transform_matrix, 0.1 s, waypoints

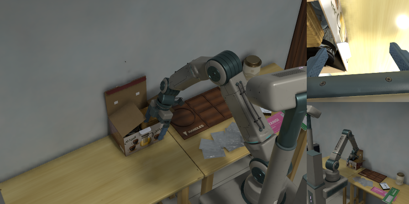R 558 192 909, 0 40 -92, -100 -2 -1, 110. Base. Camera -489 733 2214, 64 -33 -70, -49 -87 -3
matrix: 0.024 -1.000 -0.001 0.558 -0.918 -0.022 0.395 0.192 -0.395 -0.008 -0.919 0.909; gripper: 0.110
base: 0.000 0.000 0.000

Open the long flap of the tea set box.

matrix: 0.023 -1.000 0.004 0.568 -0.976 -0.021 0.218 0.209 -0.218 -0.009 -0.976 0.939
base: 0.000 0.000 -0.001
